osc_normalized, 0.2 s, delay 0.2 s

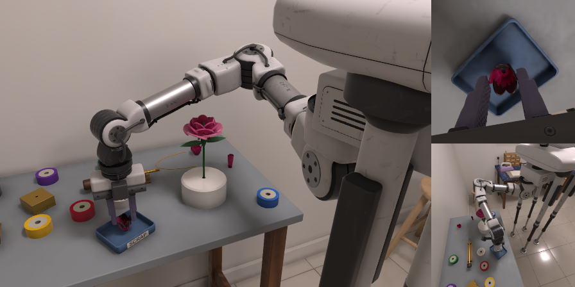R 618 229 48, 0 -1 -100, -35 -94 1, 32. Base. Camera -34 492 588, 69 -56 -46, -63 -78 1

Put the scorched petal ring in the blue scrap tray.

[0.000, 0.001, -0.004, 0.000, 0.000, 0.000, 0.20, 0.000, 0.000, 0.000]
